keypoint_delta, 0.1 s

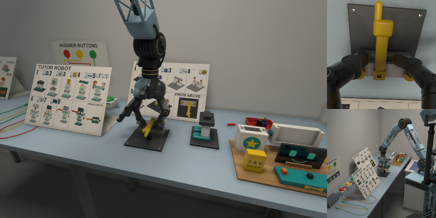R -51 289 531, -3 100 -1, -97 -3 23, 37, tips 0 -32 176, 30 116 164, 0 28 178, -30 110 168. Base. Camera 369, 0 41 91, 100 0 0

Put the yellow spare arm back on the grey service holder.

R500500500520500496480499505t500488500i500508493m500511500r500511491 B500500500
